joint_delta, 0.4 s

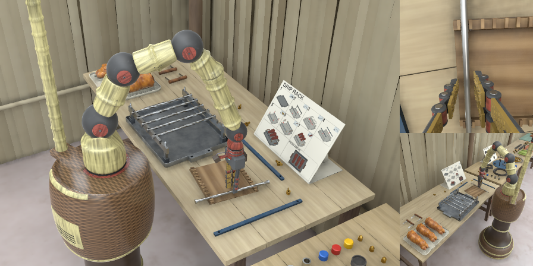R joints 40 27 36 97 -1 21 -11, 419 -322 51, -1 0 -100, 46 89 -1, 27. Torso joints 282. Base. Camera -868 -1259 1462, 61 53 -58, 66 -75 0

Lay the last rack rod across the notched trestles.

R500521508488499482501500 B500500500
